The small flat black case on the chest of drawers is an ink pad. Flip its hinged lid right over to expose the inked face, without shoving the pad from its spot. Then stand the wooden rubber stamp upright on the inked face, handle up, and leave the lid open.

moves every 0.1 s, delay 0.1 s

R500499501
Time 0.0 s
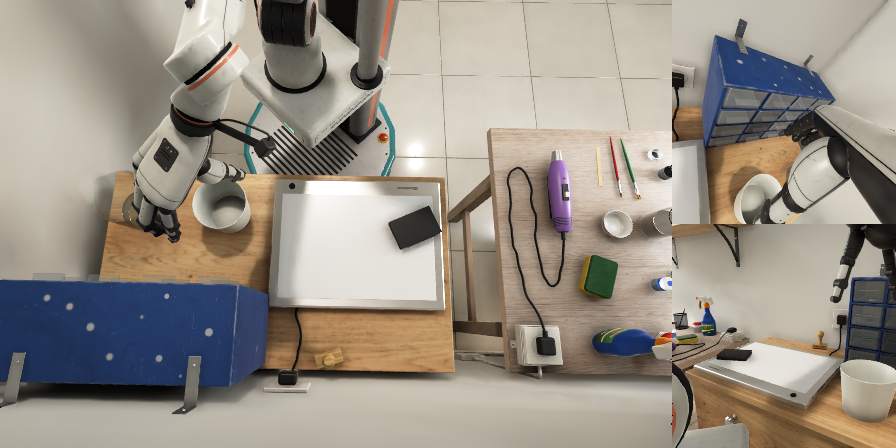C577 R443671298500600500428499431136t521485675i530648677m506649678r482650673l460647646e478600427

Ri499500500m500497500
Ri497500500m500473498r500485502l500497502
Ri494500500m501437479r501441491l502469509
R499500501i493500499m502423446r502416458l509424494
Rm503444439r503429424l511413455
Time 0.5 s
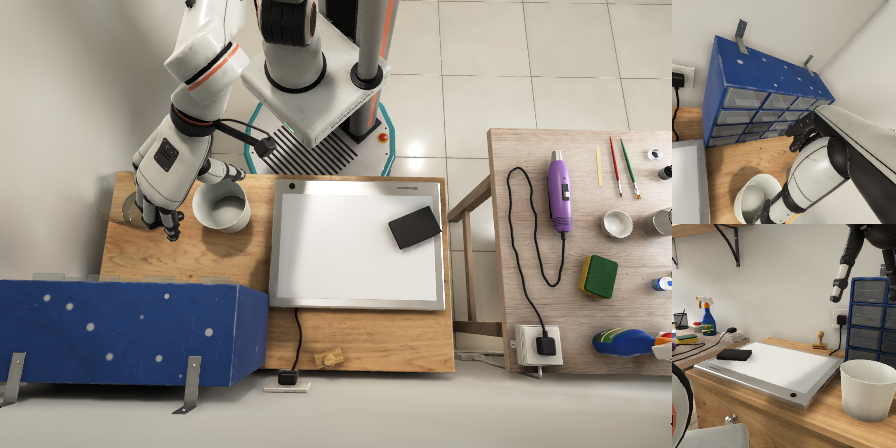C577 R444671298500600500428499431127t521485675i527648677m506618674r482627674l460639650e478600427

Rm502476456r501467433l506445432
Rm501495483r501494464l502484451
Rm500498491l501501481
Rm500500493r501500498l501502495
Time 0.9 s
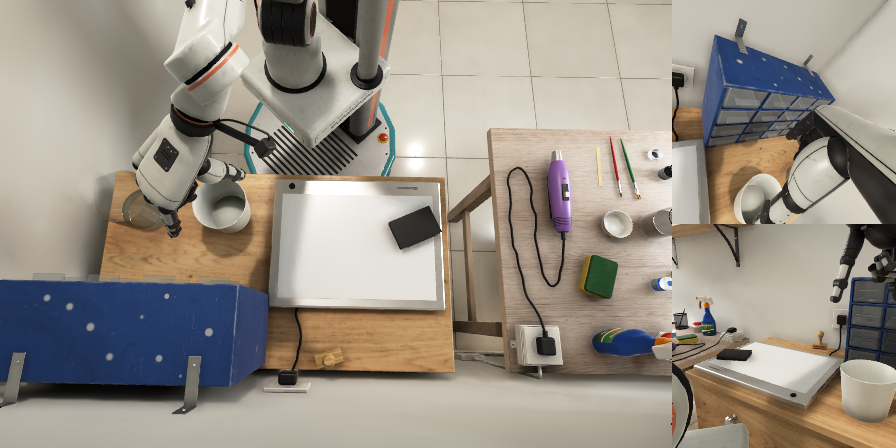C577 R443671298500600500428499431097t521484675i522643678m509562612r485557595l469554590e478600427

R506501502499501500500l500502495
R515505504498502499500l500501496
R527509506497503498500
R538513508497503497500
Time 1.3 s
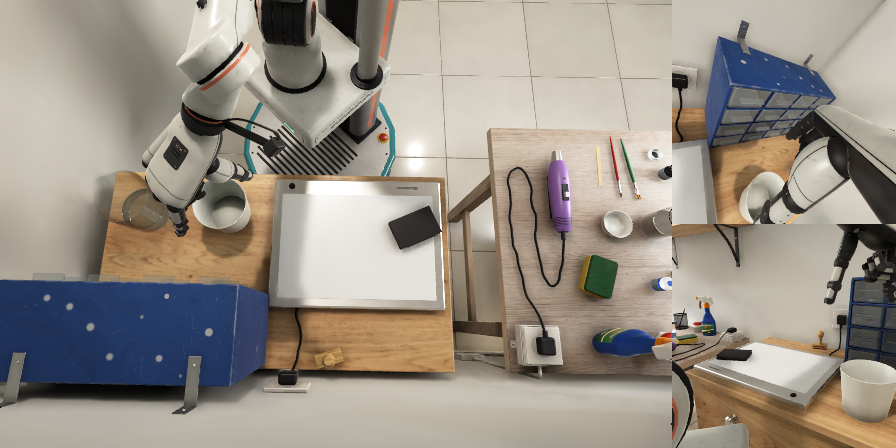C577 R447672298500600498427499432097t521484675i522643678m509562605r486557594l469556586e478600429

R546515510496504497500
R547516510495505497500
R548517510495505496500
R548517510496504496500
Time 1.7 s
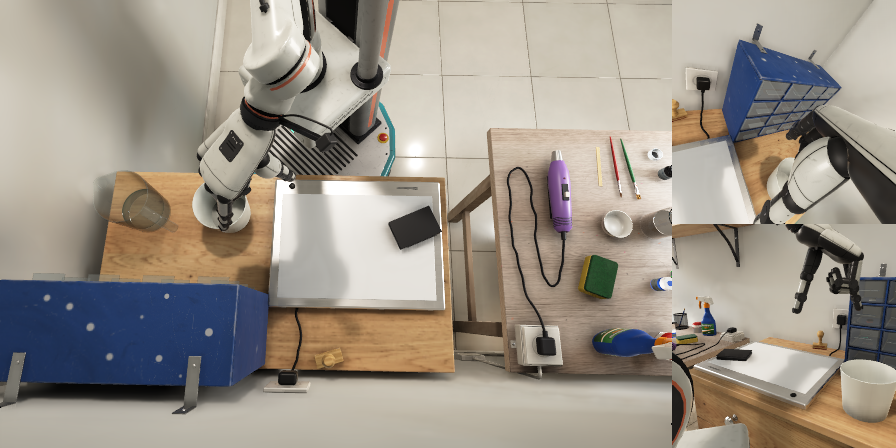C577 R468679302503599490422496438097t521484675i522643678m509562605r486557594l469556585e474601434

R548517509496504496500
R548517509496504496500
R547517510497504496500
R548518510497505495500
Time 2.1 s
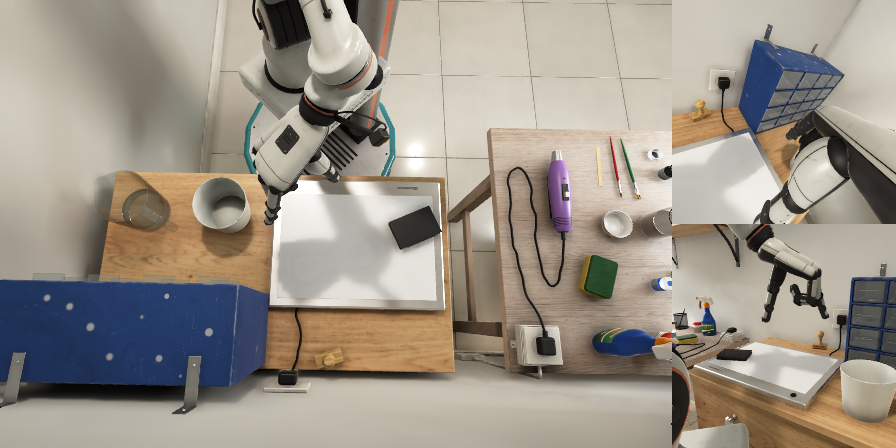C577 R490686305506598482418495443097t521484675i522643678m509562605r486557594l469556585e469601433

R548518509496505495500
R548519509496504495500
R547519509496504496500
R547519510496504496500
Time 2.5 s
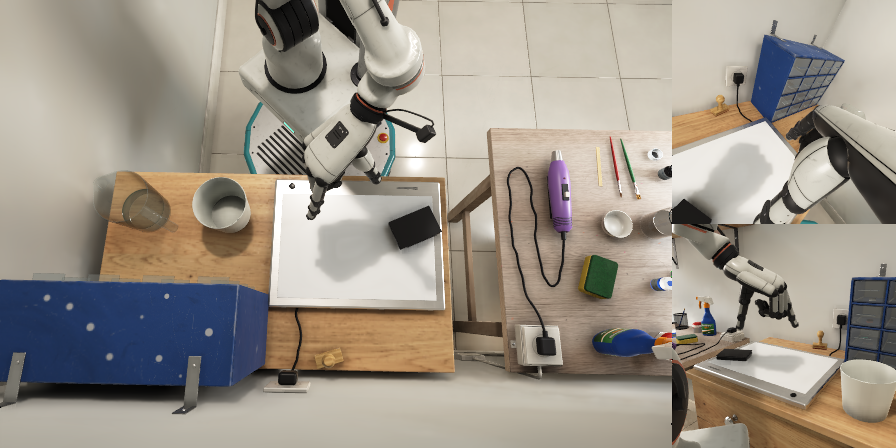C577 R508693308509596475414495450097t521484675i522643678m509562605r486557594l469556585e470600424

R547520509496504495500
R546522509497504495500
R545523509497504496500
R544522508496504496500
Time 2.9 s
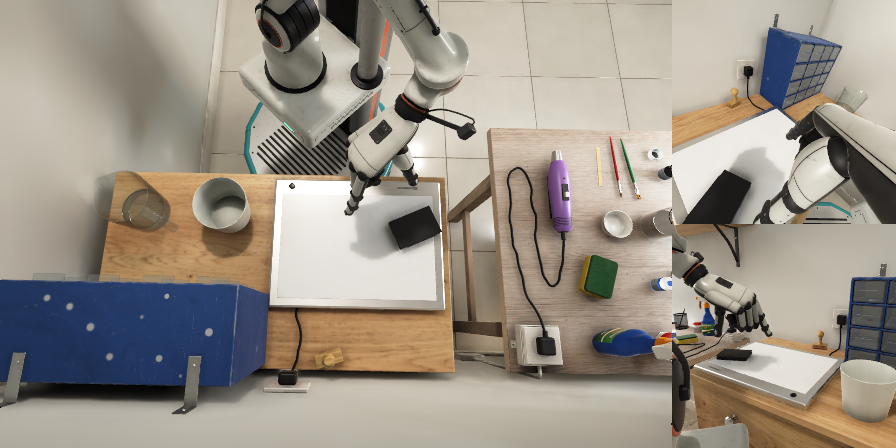C577 R529702312512594468410496456097t521484675i522643678m509562605r486557594l469556585e479599413

R537519507497503496500
R527515505498502497500
R514509503
R505503501501500498500
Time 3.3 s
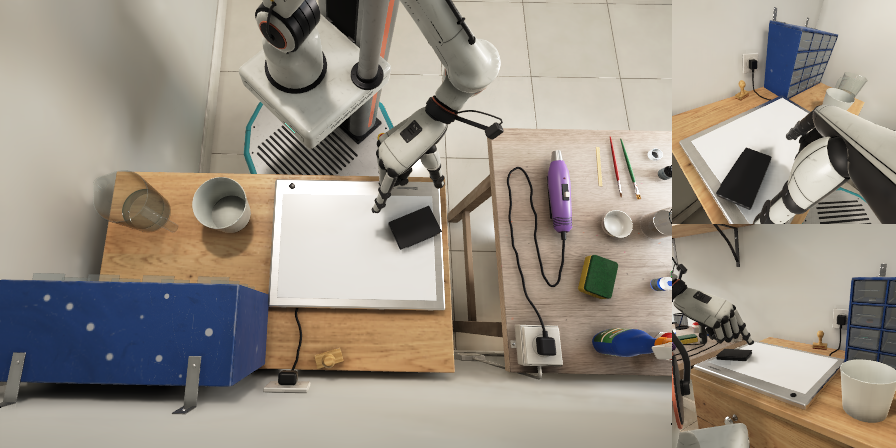C577 R546711315513591461408497462097t521484675i522643678m509562605r486557594l469556585e492601405

R500500500
hold
hold
hold
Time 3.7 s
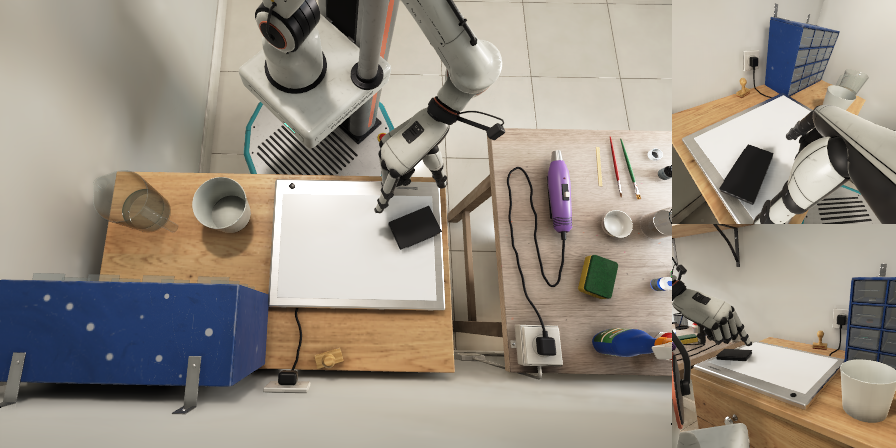C577 R547711315514591462408499462097t521484675i522643678m509562605r486557594l469556585e493601404

hold
R498499500
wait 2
R499501500
R501507496
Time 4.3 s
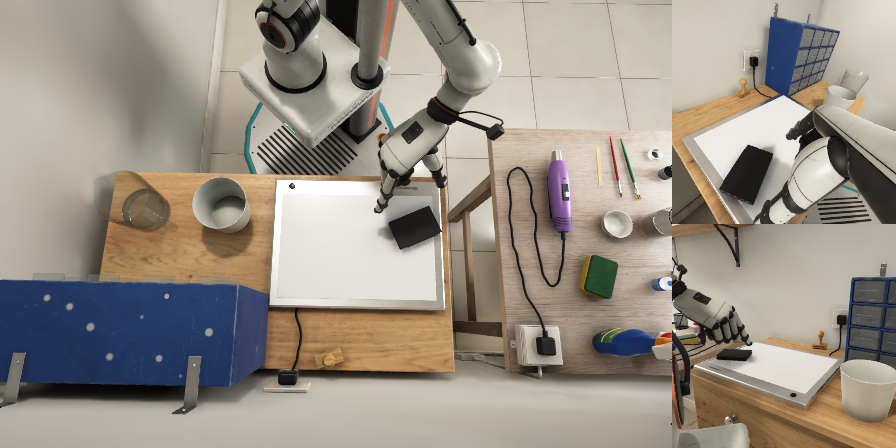C577 R547711315514591462408499462097t521484675i522643678m509562605r486557594l469556585e492601405

R503514491
R505520487
R505522486t500503501i499499500
R504519489t500508501i499497500
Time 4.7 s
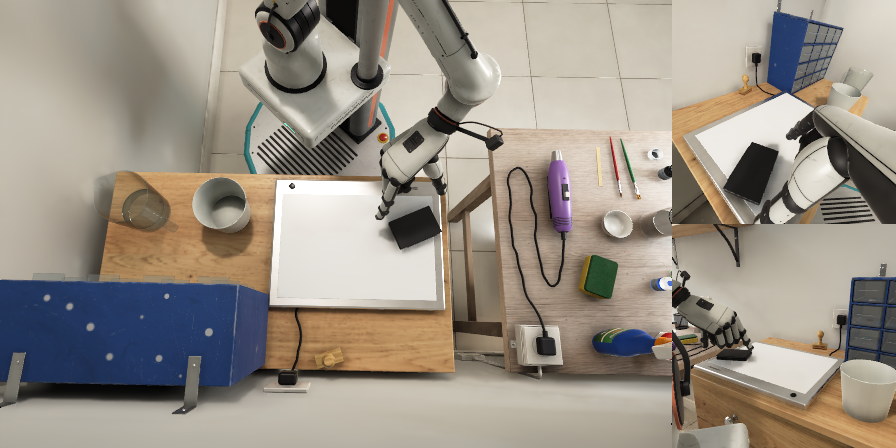C577 R548717311514592462407499462097t521484675i522643678m509562605r486557594l469556585e497603401

R502514492t500510501
R501510495t500506501i500500499
R501509496i500505499r500500499l501500499
R501505497t500502501i500503499m500500497r500501496l501500497
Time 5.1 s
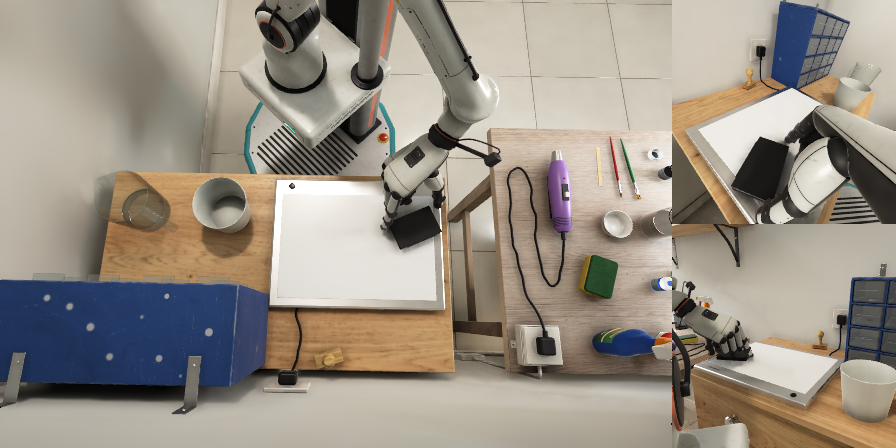C577 R550724307514592462407499462083t522494677i521634680m509562605r486557594l469556585e503605396

Rt500501500i500504498m500500501r500501500l501500500
Rt500502500i500502499m500500499r500501500l500500499
R499499501t500499499i500503499m500500502r500500502l500500501
Rt500504499i500497499
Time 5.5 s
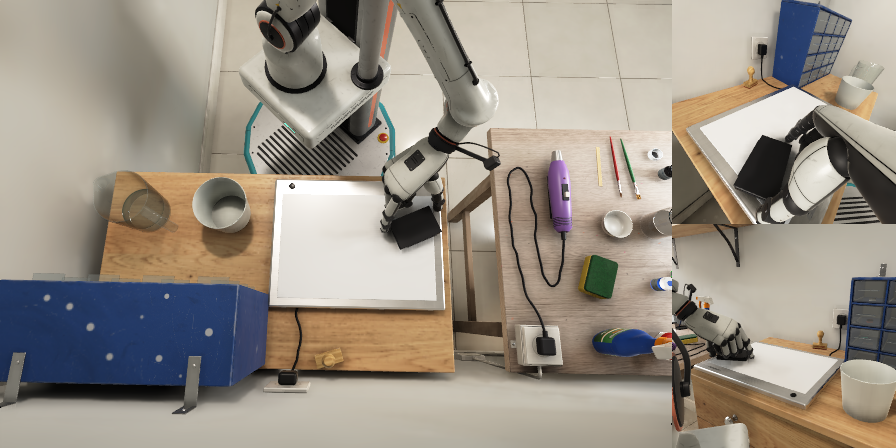C577 R551726306514591462408499462083t522495677i521637679m509562605r486557593l470556584e504606395

Rt499510500i500490500
Rt499512500i500490500
Rt500503500i500499500
Rt500503500i500498500m500500497r500500497l500500498
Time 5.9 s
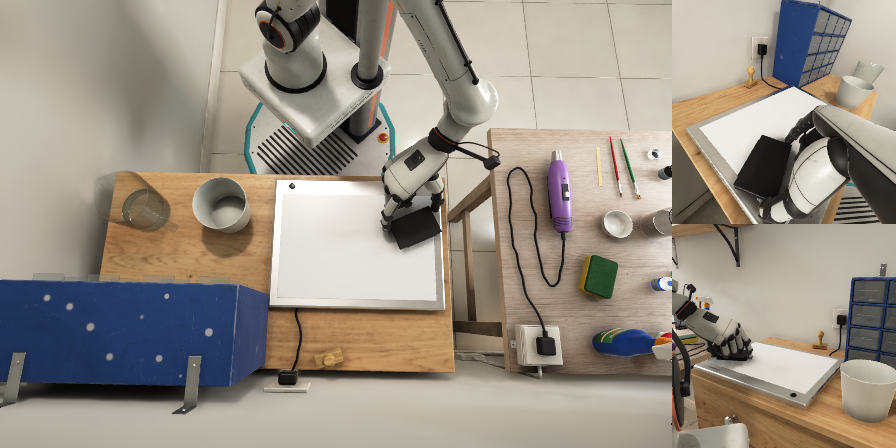C577 R551726306514591462408499462072t521503677i521631678m509562606r486557594l470556584e504606395

Rm500499495r500500496l501500496
Rt500504500i500495500r500500496
Rm500500496r500501496l501501497
Rm500501497l500501498
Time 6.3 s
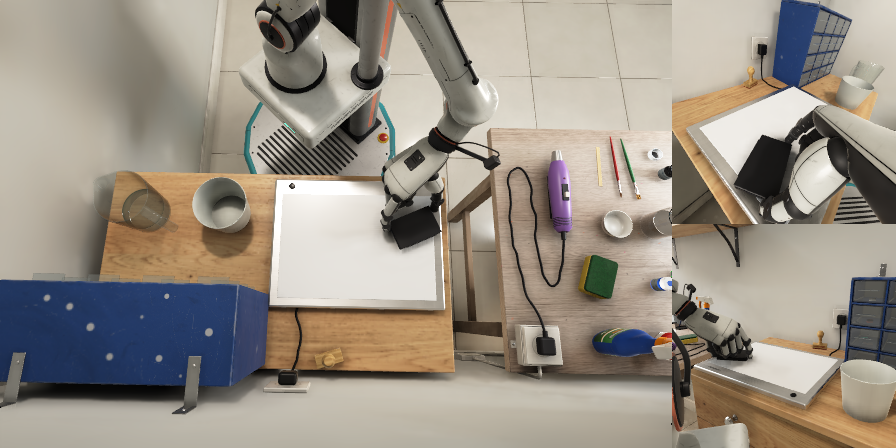C577 R551726306514591462408499462072t521503677i521631678m509561601r486557590l470556581e504606395

Rt500504501m500501497r500501497l500501498
hold
R499497500501500501500
R500494499504500502500
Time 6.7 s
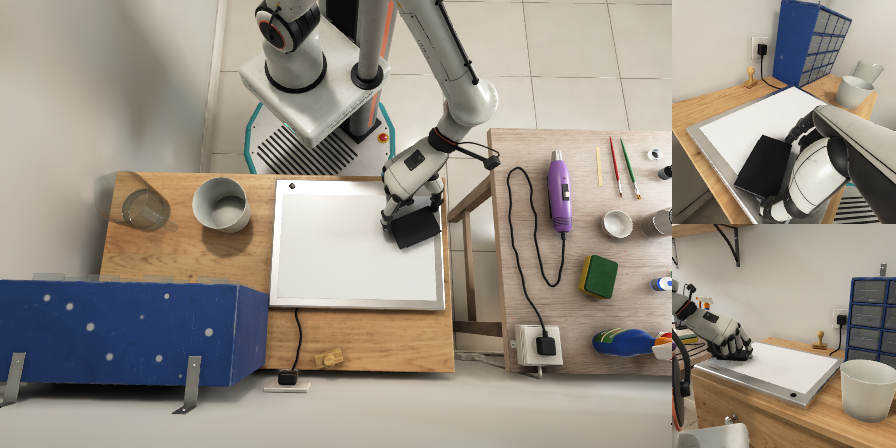C577 R550726306514592462408499462072t521503677i521631678m509562598r486558586l470557578e504606395

R501490497507500502500
R501487496509500503500
R502484494510500505500
R503484492512500506500
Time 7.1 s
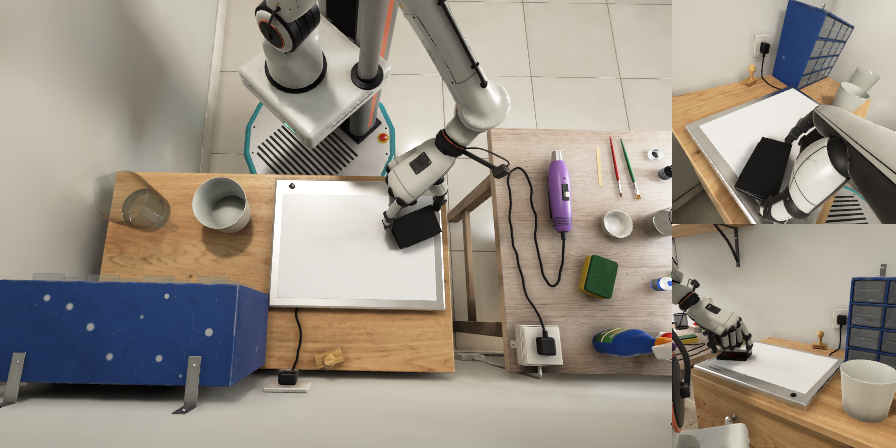C577 R551721306510596473408499462072t521503677i521631678m509562598r486558586l470557578e504606394

R504485490513500505500
R504487488512500505500
R505488487512500505500
R505489487512500505500
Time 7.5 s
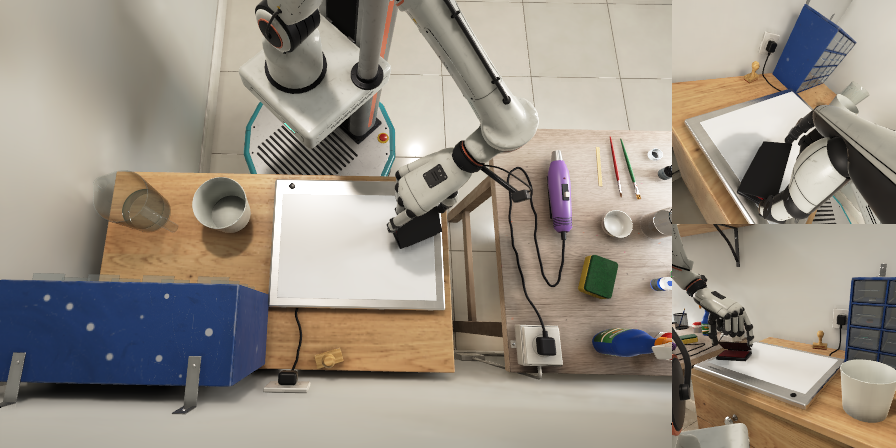C577 R552715302502600491408498462072t521503677i521631678m509562598r486558586l470557578e508609388

R505492487514500506500
R504494487516500507500
R505496486517499507500
R505497486518499507500
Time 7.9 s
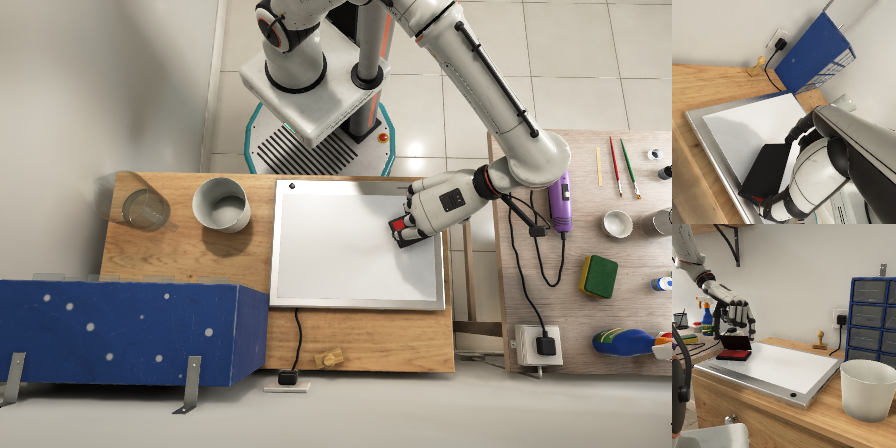C577 R554712298492599514408498461072t521503677i521631678m509562598r486558586l470557578e515617378

R504498487517500508500
R504500488516500507500
R504501490514500505500
R503501493510500504500
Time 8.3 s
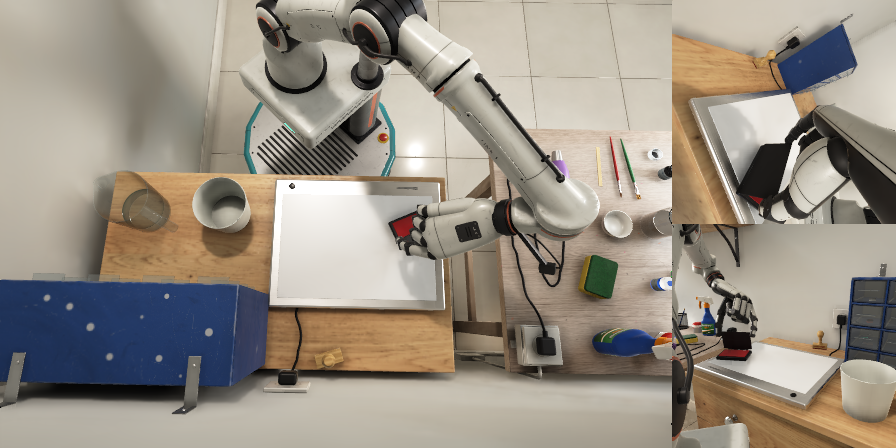C577 R556710294483592535408498461072t521503677i521631678m509562598r486558586l470557578e525634364

R501501496505500502500
hold
hold
hold
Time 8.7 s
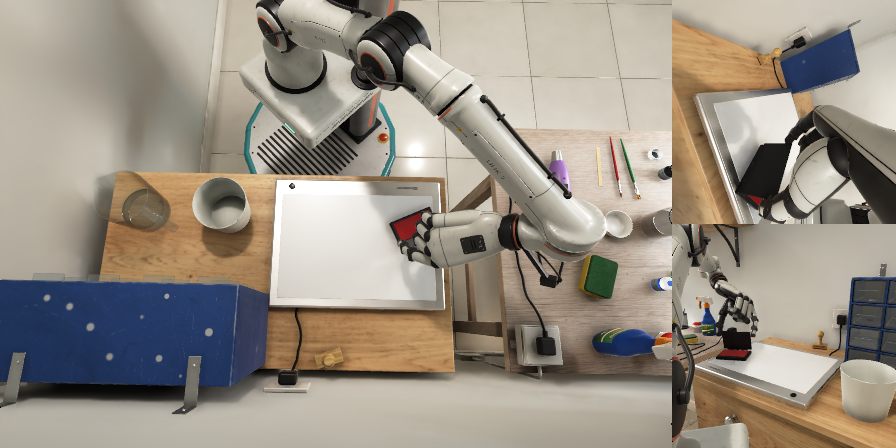C577 R557711292480588544408499460072t521503677i521631678m509562598r486558586l470557578e528644358

Rt500503500i500497501m500500499
Rt500501500i500499500m500500499
Rt500499500i500501500m500500501
Rt500498500i500501500m500500501
Rt500498500i500502500
Rt500497500i500502500
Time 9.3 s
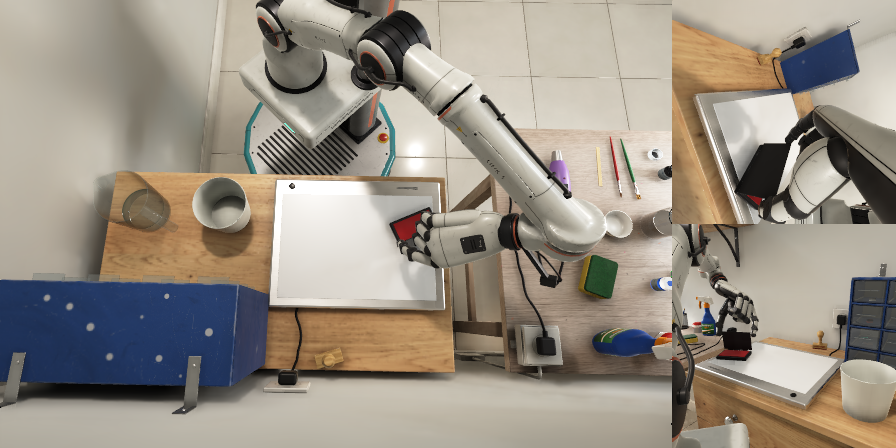C577 R557711292480588544408499460074t521502677i521632678m509562598r486558586l470557578e528644358

Rt500495500i500505500m500500502r500500502l500499502
Rt500496500m500500504r500500503l500499503
Rm500500506l501498504
Rm500500505r500500503l501499503
R498499502r500500503l500500503
R496499506496500499500l500500502
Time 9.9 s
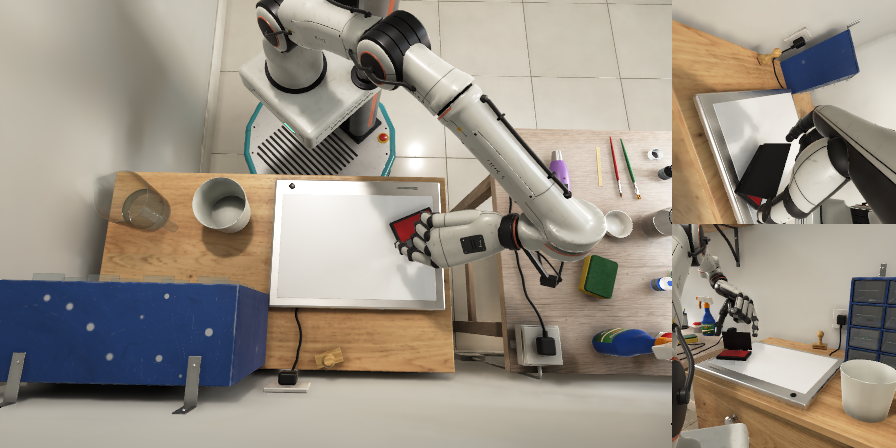C577 R557711292480588544408499460082t521496677i521638678m509562604r486558590l470555582e528644358

R494498510491500497500i500499500m500500501r499499502
R494498513487500495500t500503500i500496500r500499502l501500501
R495499516485500493500t500509500i500490500
R498500518484500493500t500511500i500488500r500500501
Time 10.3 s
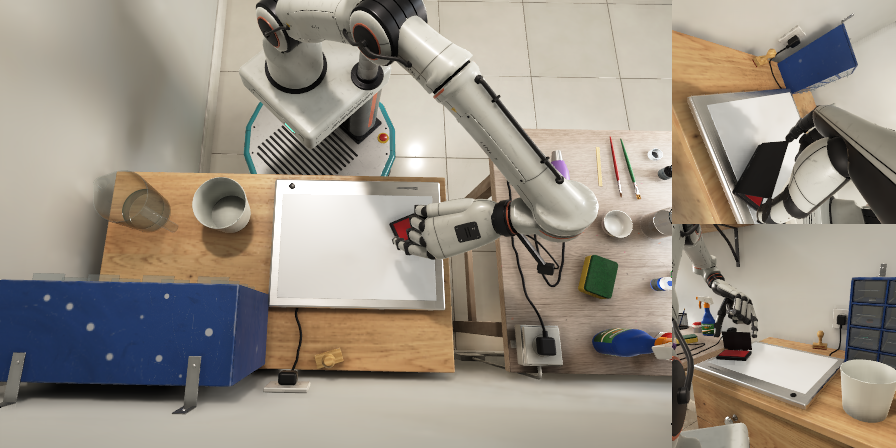C577 R555711294482591536408498461082t521496677i521637678m509562605r486557592l470555584e524632365

R503500516483500493500t500511500i500488500
R508500509484500493500t500510500i500488500
R510499500485500494500t500510500i500488500
R510499490488500495500t500510500i500488500
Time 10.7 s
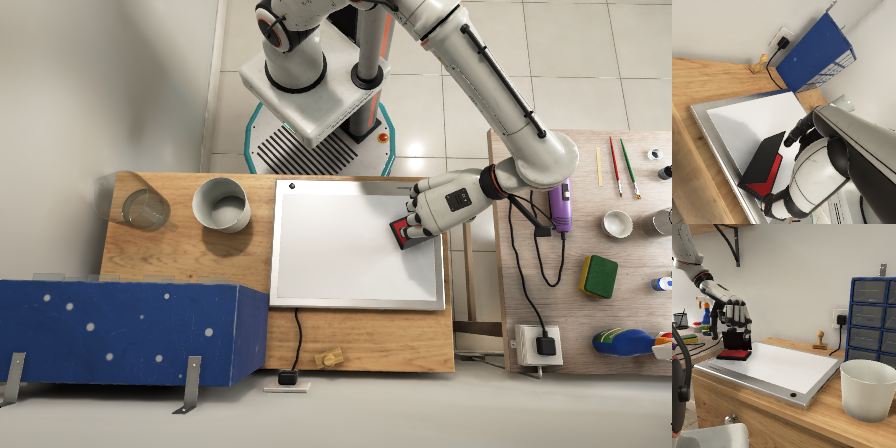C577 R557712300494599511408499461060t521510677i521621678m509562605r486557594l470555585e517618378

R509499483493500497500t500509500i500488500
R508500479t500509500i500495500
R508502477t500509500i500495500
R508504478t500501500i500496500
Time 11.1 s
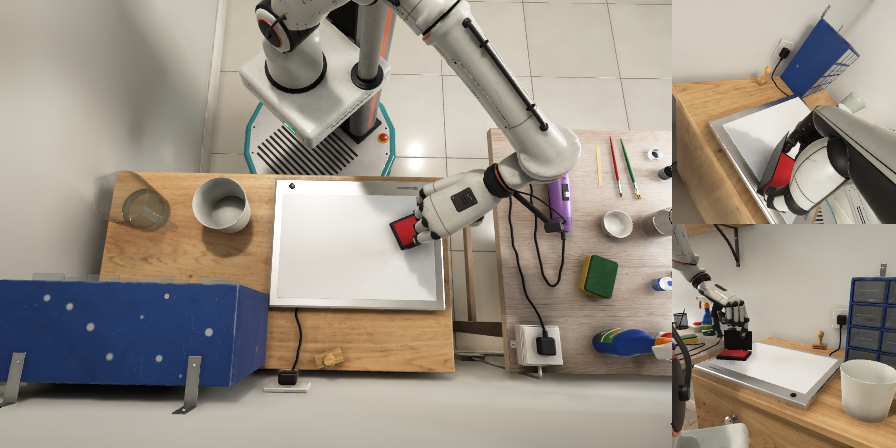C577 R562712292498600499408498461041t521522677i521607678m509562605r486557594l470555585e518619377

R507505481t500499500i500499500
R506506485t500503500i500499500
R504505489t500507499i500495499m500500499r500500499l500500499
R502504493t500502500i500499500m501500500r500500499
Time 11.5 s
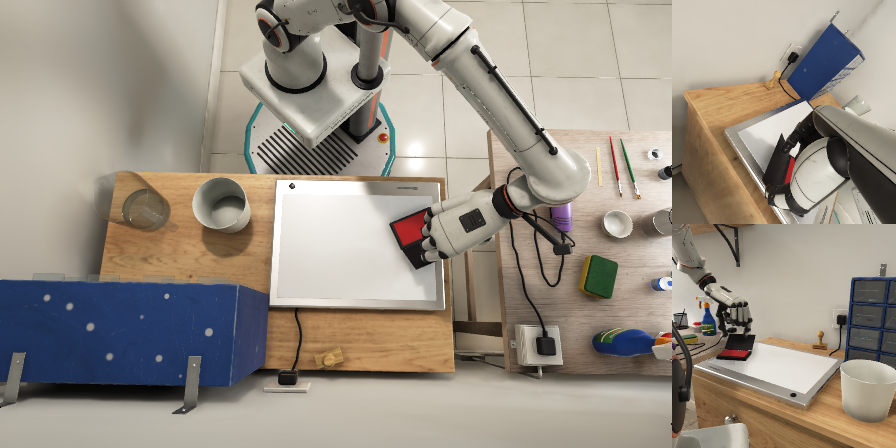C577 R565714284498600500408498461038t521524677i521606678m509562605r486557594l470555585e522625371

Rt500501500m500500501r500500501l501500500
Rm500500501r500500501l500500501
hold
hold
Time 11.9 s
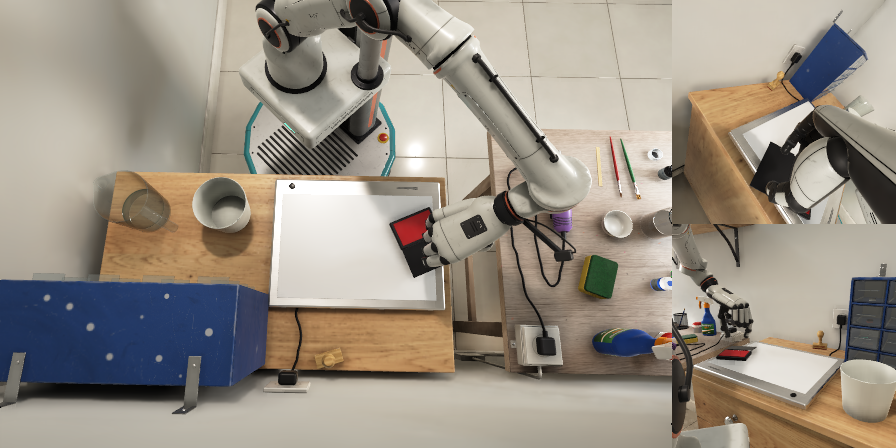C577 R566716282498600500408498461034t521528677i521604678m509562605r486557594l470555585e523627370

hold
hold
R500499500
hold
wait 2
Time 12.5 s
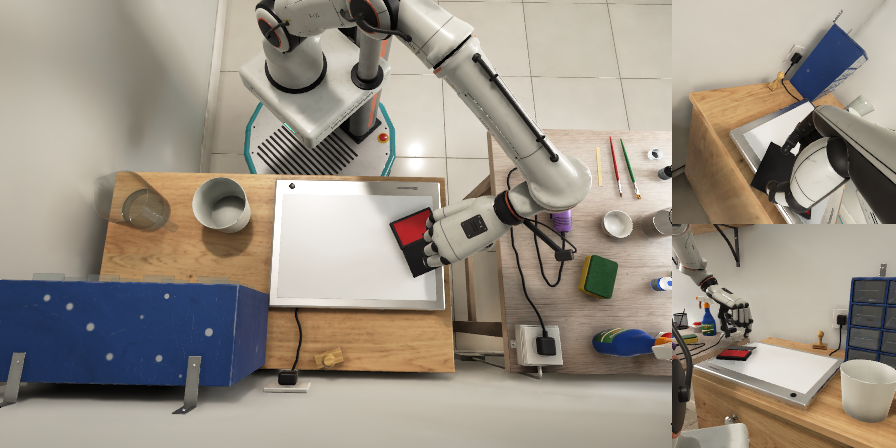C577 R566715282498600499408498461033t521528677i521605678m509562605r486557594l469555585e523627370

R491496496498503499500
R482493489495506499500
R471490481492508499500
R465490477490510499500
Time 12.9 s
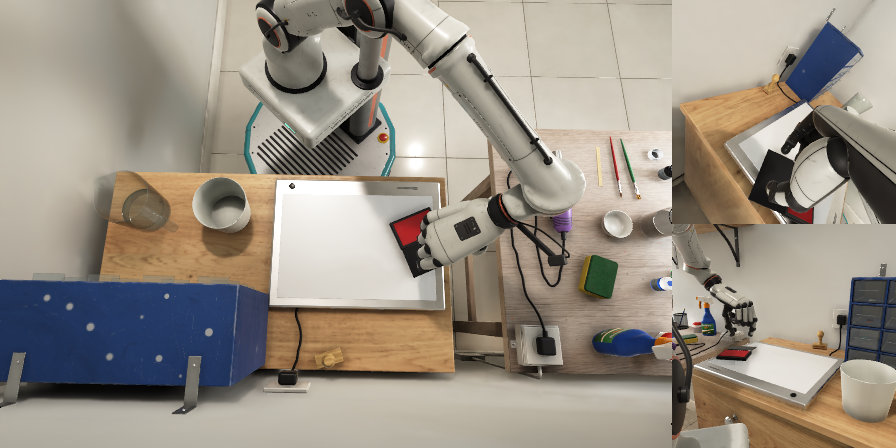C577 R563714279499600496406498465033t521528677i521605678m509562605r486557594l469555585e521626370

R460493473488512499500
R458497472487513500500
R459499472488513500500
R459500472488513499500
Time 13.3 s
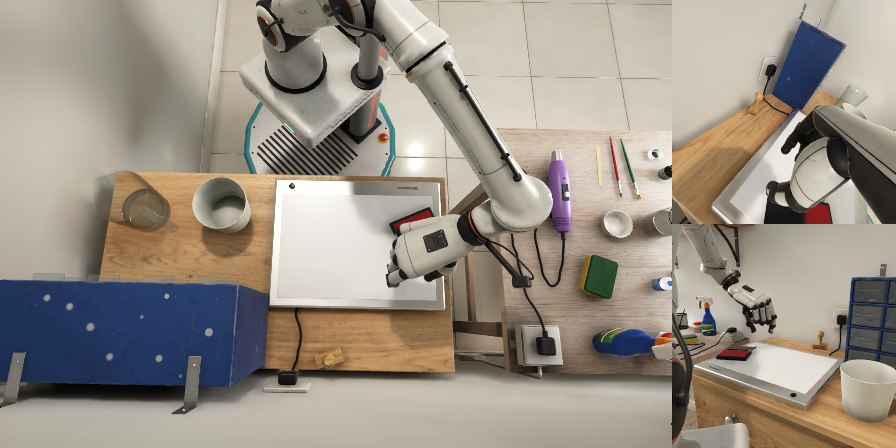C577 R544711265498597477401494485033t521528677i521605678m509562605r486557594l469555585e515623368

R459501472488513499500
R459501472488513500500
R459501472487513500500
R459501472487512500500
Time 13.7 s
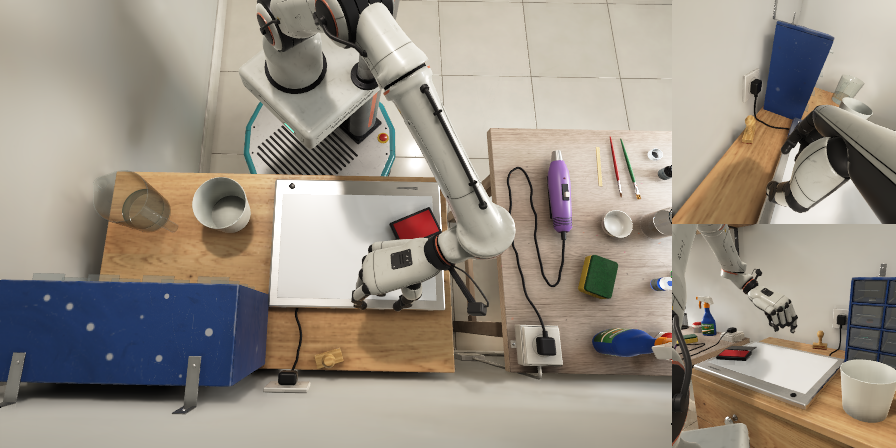C577 R526712252494592461400495505033t521528677i521605678m509562605r486557594l469555585e511624363

R461501472488512500500
R463501474489512500500
R470501479491509500500
R480500487494506500500
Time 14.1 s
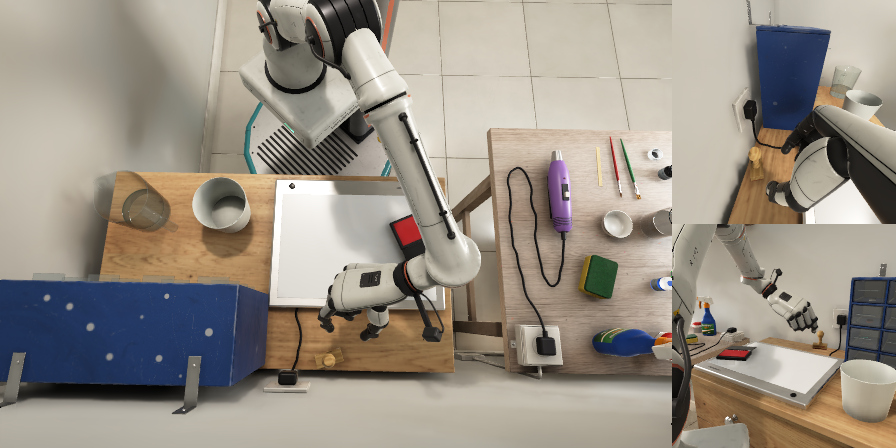C577 R509712239486584448403499523033t521528677i521605678m509562605r486557594l469555585e507628357

R491499494496503500500
hold
hold
hold
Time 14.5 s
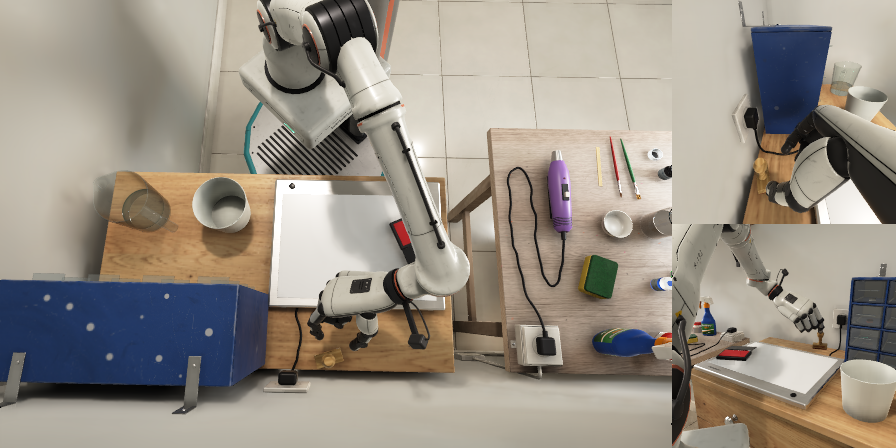C577 R505712236484582445404500527033t521528677i521605678m509562605r486557594l469555585e506629355

hold
R496504493
R492509485
R490512482
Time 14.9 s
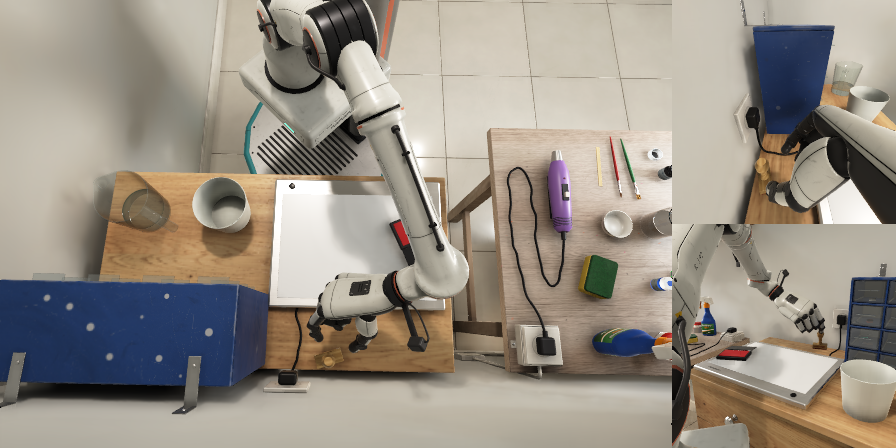C577 R505713235484582445404500527033t521528677i521605678m509562605r486557594l469555585e506630354

R492511482
R493509485
R495507488
R497503494
